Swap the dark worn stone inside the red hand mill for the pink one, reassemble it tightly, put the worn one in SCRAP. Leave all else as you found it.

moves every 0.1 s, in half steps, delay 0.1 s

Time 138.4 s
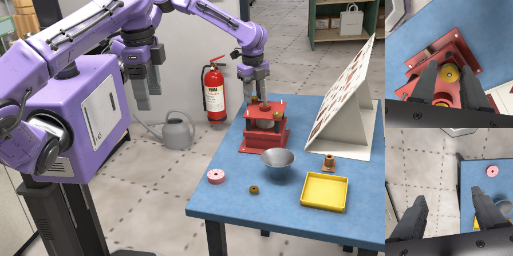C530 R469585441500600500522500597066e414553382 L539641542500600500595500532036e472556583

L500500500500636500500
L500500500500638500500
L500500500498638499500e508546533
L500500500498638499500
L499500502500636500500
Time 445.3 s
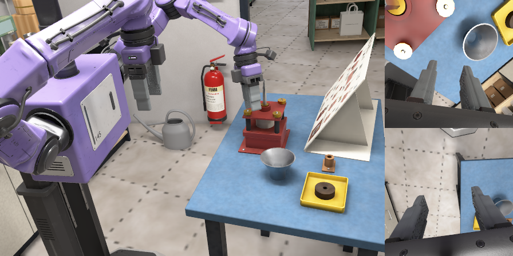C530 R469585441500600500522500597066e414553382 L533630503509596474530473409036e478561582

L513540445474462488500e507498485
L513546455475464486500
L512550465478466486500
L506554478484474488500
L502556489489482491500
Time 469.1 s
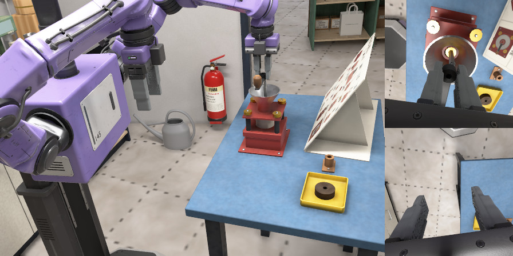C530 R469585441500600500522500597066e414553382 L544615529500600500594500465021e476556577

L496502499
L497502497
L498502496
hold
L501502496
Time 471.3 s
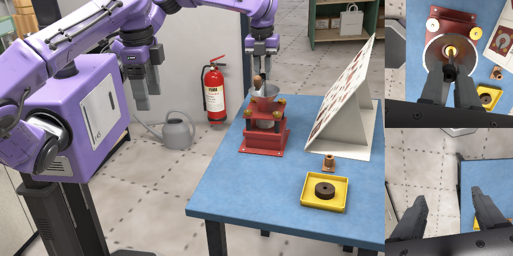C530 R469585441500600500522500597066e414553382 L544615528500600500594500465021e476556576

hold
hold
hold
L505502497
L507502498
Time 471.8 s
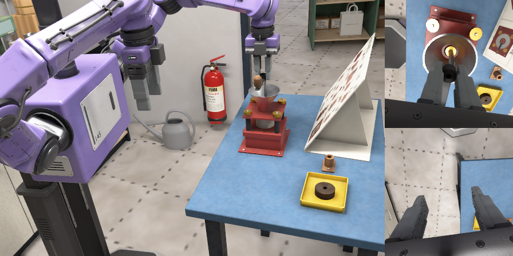C530 R469585441500600500522500597066e414553382 L544615528500600500594500465021e476555576

L506502500
L502502504
L499502504
L496502505
hold
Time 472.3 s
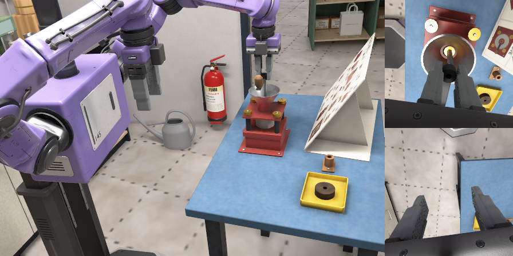C530 R469585441500600500522500597066e414553382 L545615528500600500594500465021e476556576

L494502500
L496502499
L495502496
L498502496
L500504494
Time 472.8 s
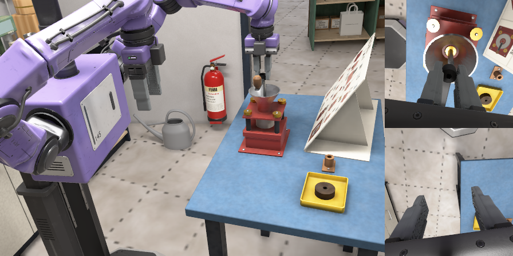C530 R469585441500600500522500597066e414553382 L544615528500600500594500465021e476555577

L502504494
L504504495
L505504497
L506504500
L506504502
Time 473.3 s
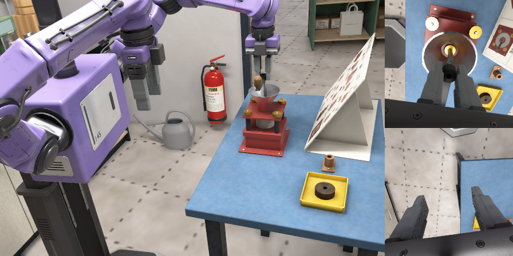C530 R469585441500600500522500597066e414553382 L545615527500600500594500465021e476555576

L505504504
L502504504
L497504503
hold
hold
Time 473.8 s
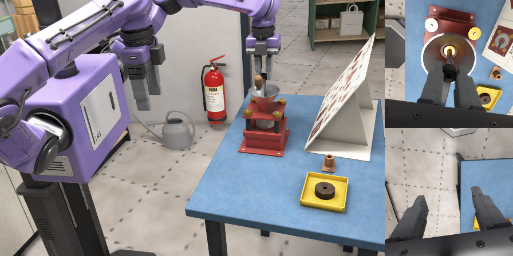C530 R469585441500600500522500597066e414553382 L545615528500600500594500465021e476556576

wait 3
L503508500
L503510500
L503514500
L503518500
L502500501
hold
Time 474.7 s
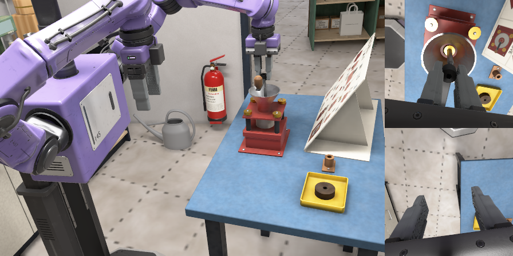C530 R469585441500600500522500597066e414553382 L545615528501600499594499465021e476555576

hold
hold
hold
hold
hold
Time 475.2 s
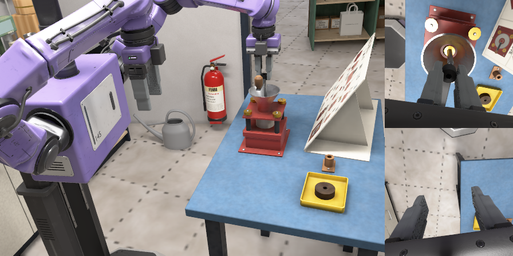C530 R469585441500600500522500597066e414553382 L545615528500600500594500465021e476555576

L506502500
L507502498
L507504501
L502504504
L498502506
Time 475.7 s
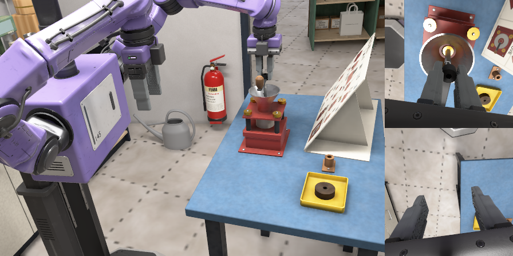C530 R469585441500600500522500597066e414553382 L546616528500600500594500465021e477556575

L495498506
L492498503
L493498499
L493500496
L497500495
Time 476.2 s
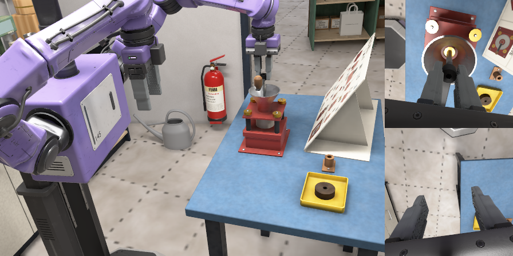C530 R469585441500600500522500597066e414553382 L545616529500600500594500465021e476555576

L498500493
L501500493
L502500494
L504500495
L505500497
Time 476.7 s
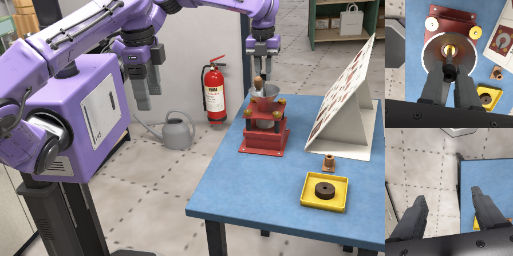C530 R469585441500600500522500597066e414553382 L545616527500600500594500465021e476555575

L506500500
L506500502
L505500504
L499500504
L495500503
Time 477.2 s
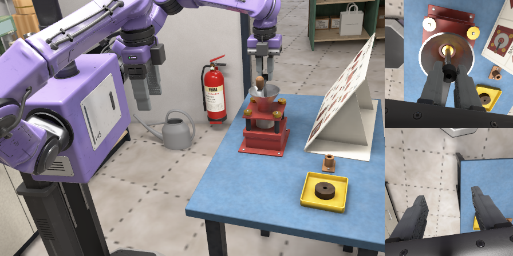C530 R469585441500600500522500597066e414553382 L546616527500600500594500465021e477556575

hold
hold
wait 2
L499500502
L497502500
L496506502
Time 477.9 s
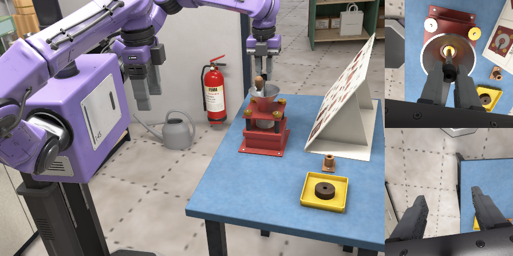C530 R469585441500600500522500597066e414553382 L545616528500600500594500465021e476555575

L497510500
L499512502
L500512500
L500512500
L500512500
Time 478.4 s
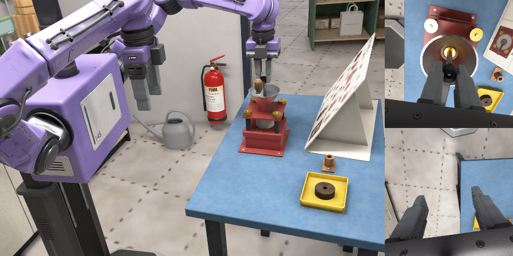C530 R469585441500600500522500597066e414553382 L545618528500600500594500465021e476556576

L500512500
L500512500
L500512500
L500512500
L500512500
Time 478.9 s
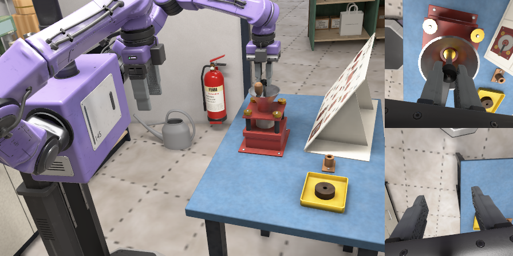C530 R469585441500600500522500597066e414553382 L545621528500600500594500465021e477556576

L500510500
L499508502
L500500500
hold
hold
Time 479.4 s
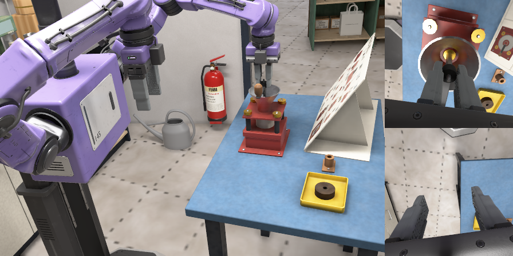C530 R469585441500600500522500597066e414553382 L545622528500600500594500465021e477557577

L500500500
hold
hold
L499500502500500500515
hold
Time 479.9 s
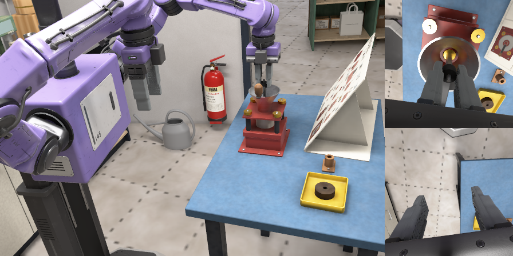C530 R469585441500600500522500597066e414553382 L545622528500600500594500465021e477557576

hold
hold
hold
hold
L500478500
L500458500
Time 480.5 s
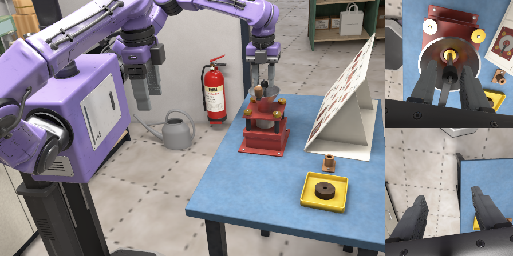C530 R469585441500600500522500597066e414553382 L545622528500600500594500465036e477557576

L500438503
L499440510
L504462532
L507496559500498500500
L511532584
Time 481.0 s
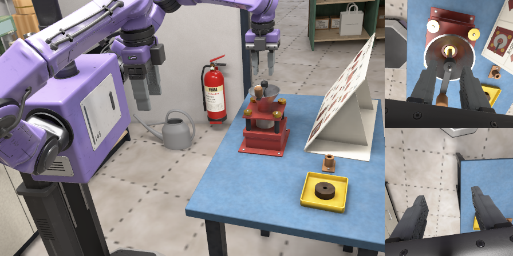C530 R469585441500600500522500597066e414553382 L545612530500600500594500465036e475554576

L513556601
L513572607e495542567
L513578607e496548565
L514584603e497550561
L513586601e497548553
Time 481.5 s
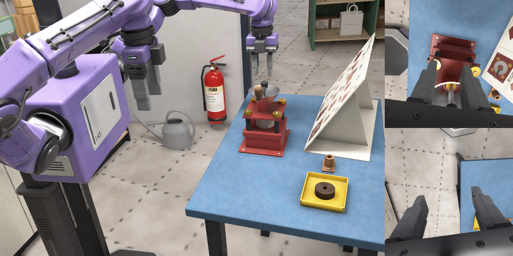C530 R469585441500600500522500598066e414553382 L548623550500600499594500466036e473561588

L512588598e496548547
L511590597e497550543
L512592596e500550537
L512594593e502550531
L512598587e505550525
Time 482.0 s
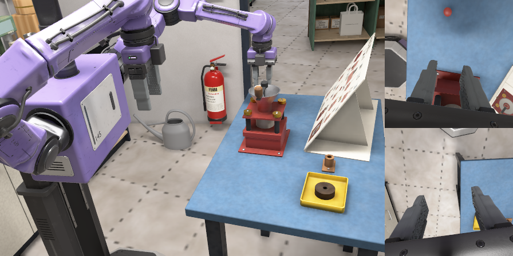C530 R469585441500600500522500597066e414553382 L550642572500600499594500465036e472571599

L510598580e507550519
L507590562e508542512
L506574542e509532505
L503546521501500498500e507518501
Le504510501
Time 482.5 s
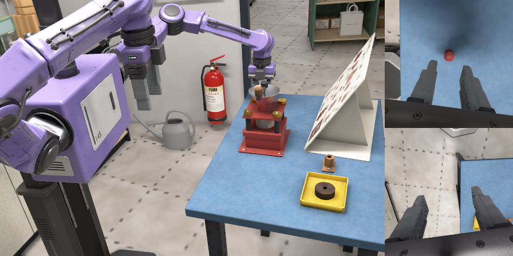C530 R469585441500600500522500597066e414553382 L552662588500600499594500466036e474581603

hold
hold
hold
L500516500
L501532498
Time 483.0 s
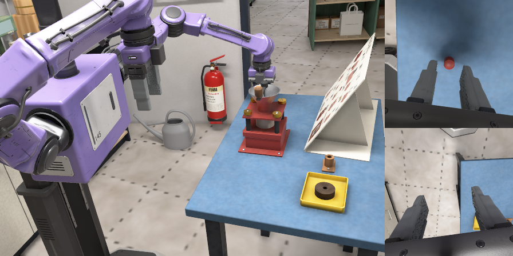C530 R469585441500600500522500597066e414553382 L553665589500600500594500465036e474582603

L501544498
L500544500
L500530500
hold
hold
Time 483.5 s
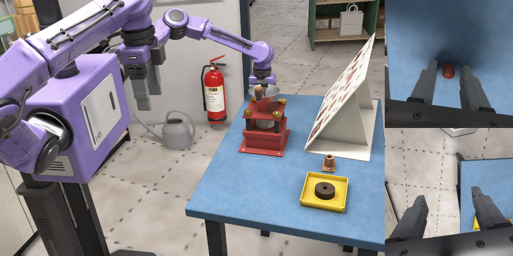C530 R469585441500600500522500597066e414553382 L553673589500600500594500465036e476585602

hold
L500500500500500500464
L500500500
hold
hold
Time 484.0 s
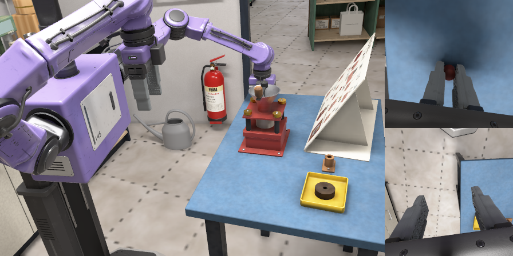C530 R469585441500600500522500597066e414553382 L553673589500600500594500465017e477585601

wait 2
L500478500
L500452497500496500500
L499418483500484500500
L495396466500470500500
L495384445500462500500e485446490
L493384432502458501500
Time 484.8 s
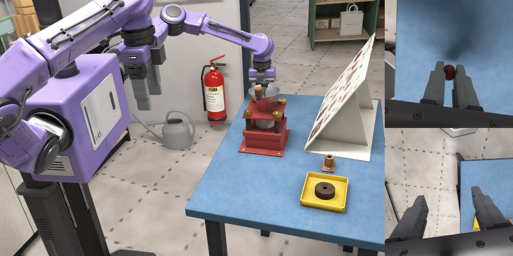C530 R469585441500600500522500597066e414553382 L553662586501600500596499473017e474580602

L490388420500456503500
L490392414499456502500
L488396410499456502500
L488398407500456500500
L486402403500456500500
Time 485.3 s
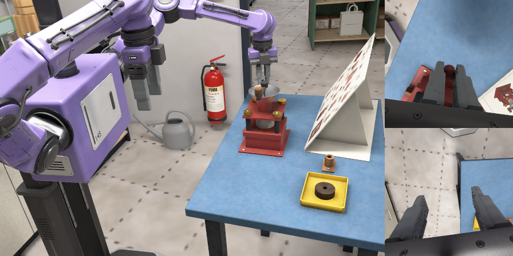C530 R469585441500600500522500597066e414553382 L551637570501600500600499505017e472566595

L486404400500456500500e496444438
L487408399499456502500e497450434
L487412396499456502500e499454428
L487416393499456502500
L487424393500456500500
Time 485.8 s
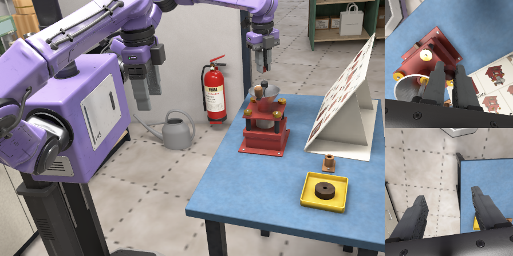C530 R469585441500600500522500597066e414553382 L548617548500600500592500538017e471554581

L488442402500462500500
L489466416500470500500
L492502445500480500500
L497526473498488499500
L499530492497494500500
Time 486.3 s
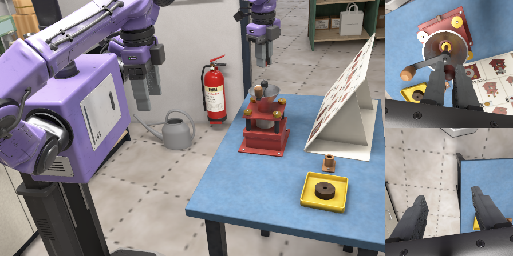C530 R469585440500600500522500597066e414553382 L545605528500600501579499561017e471547566

hold
hold
hold
hold
L500510500
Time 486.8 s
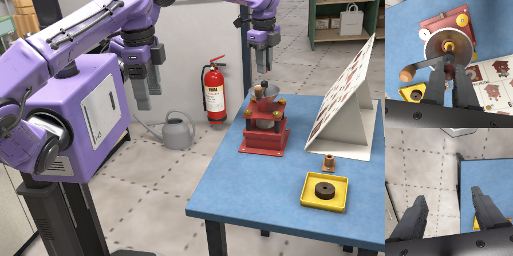C530 R469585441500600500522500597066e414553382 L545609527500600500578500563017e471547566

L499520502
L499528502
L500526500
L500518500
hold
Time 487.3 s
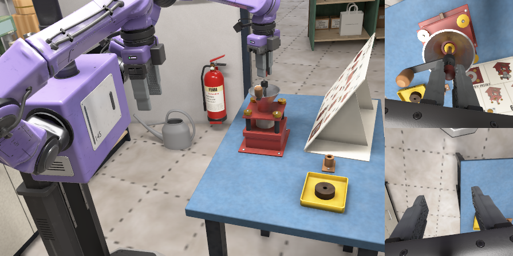C530 R469585441500600500522500597066e414553382 L545613527500600500578500563017e472548566

hold
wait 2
L500502500
L500504500
L500508500
L500510500
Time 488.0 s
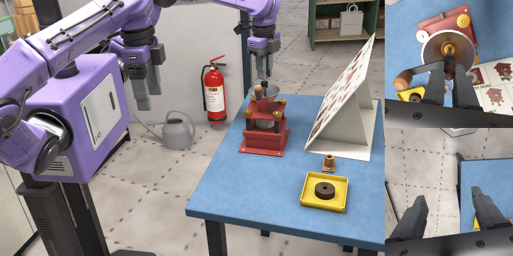C530 R469585441500600500522500597066e414553382 L545614527500600500578500563017e472548567

L498512499
L498512499
L500512500
L500512500
L500512500e505506504
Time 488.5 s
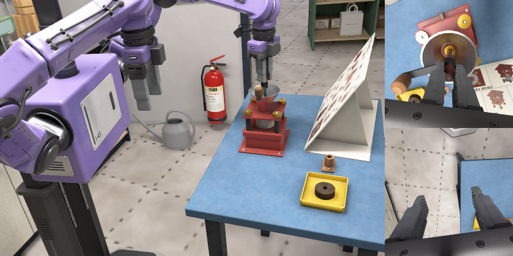C530 R469585441500600500522500597066e414553382 L545617527500600500578500563017e472549567

L500510500e505506504
L500500500e500500497
hold
hold
hold
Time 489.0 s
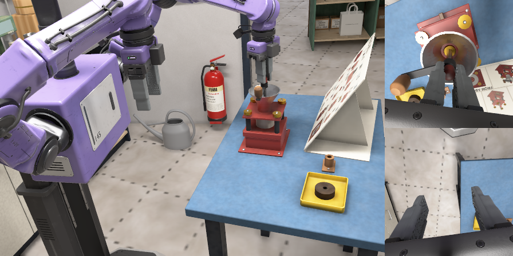C530 R469585441500600500522500597066e414553382 L545617527500600500578500563017e472549567

hold
hold
L500506500
L500512500
L500518500
L502524501
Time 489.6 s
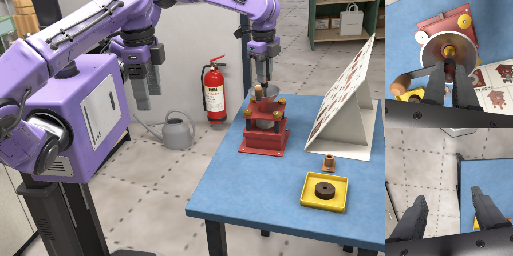C530 R469585441500600500522500597066e414553382 L545618527500600500578500563017e472549566

L502524501502500501500
hold
hold
hold
L503514503
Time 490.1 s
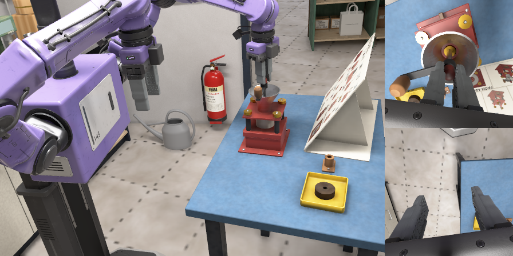C530 R468585440500600500522500597066e414553382 L545618527501600500578499563017e472549566

L503504503
L503498503
L503494503
hold
hold
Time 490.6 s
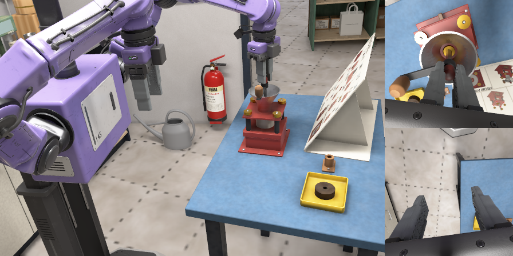C530 R469585441500600500522500597066e414553382 L545618527500600501578500563017e472549566

L498494499
hold
hold
hold
L498502499
L498506499
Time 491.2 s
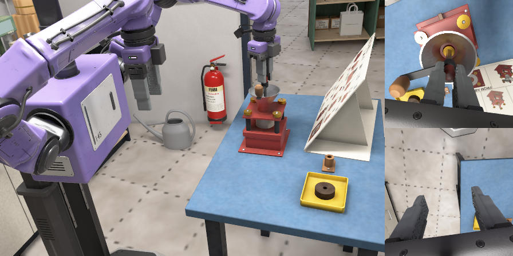C530 R469585441500600500522500597066e414553382 L545617527500600501578500563017e472548566

hold
L500504500
hold
hold
L500504500500500500519
hold
